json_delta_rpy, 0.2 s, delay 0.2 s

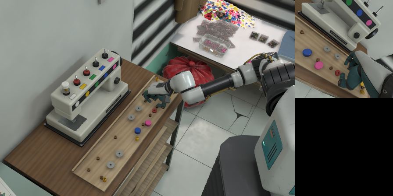R 329 -488 56, 0 0 -100, 86 -50 0, 16, tips 17 25 107, 17 69 108, 7 43 74, -9 40 66, -21 39 60. Base. Camera 439 494 1207, -5 -66 -75, -100 0 7

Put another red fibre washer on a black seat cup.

{"arm": {"position": {"x": 0.5, "y": -0.6, "z": -4.8}}}
